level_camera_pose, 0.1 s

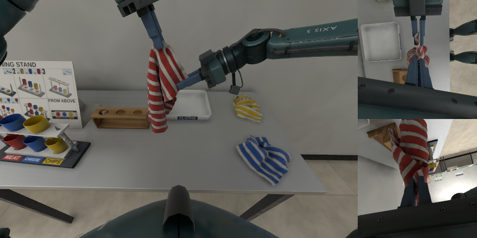R 8 201 372, -86 50 5, -7 -1 -100, 7. L -49 90 378, 34 94 0, -29 11 -95, 2. Base. Head 0 43. Camera 478, 0 68 73, 100 0 0
R502550343414550505493499400007 L488522345534594500471511405002 B500500500 E500500

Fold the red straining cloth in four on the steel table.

R502550343414550505493499400003 L488522345534594500471511405000
